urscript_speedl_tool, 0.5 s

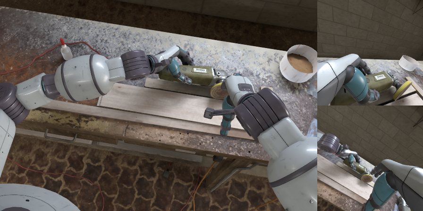R 227 759 361, 0 100 0, 16 0 99, 119, tips 21 -14 152, 30 130 154, 6 130 155. L 155 952 600, 70 69 -18, -20 -5 -98, 51, tips 27 -18 154, 29 -91 155, 5 -87 154. Camera 1839, 4 90 43, 100 -5 0

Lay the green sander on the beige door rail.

speedl(in_tool([0.000, 0.000, 0.000, 0.00, 0.00, 0.00]), a=5) # right
rq_move(0) # right
set_thumb([0.000, 0.000, 0.000]) # right
set_index([0.000, 0.000, 0.000]) # right
set_middle([0.000, 0.000, 0.000]) # right
speedl(in_tool([-0.064, 0.146, -0.032, 0.18, 0.03, -0.18]), a=5) # left
rq_move(178) # left
set_thumb([-0.006, 0.003, 0.001]) # left
set_index([0.001, 0.003, -0.002]) # left
set_middle([0.000, 0.002, -0.002]) # left
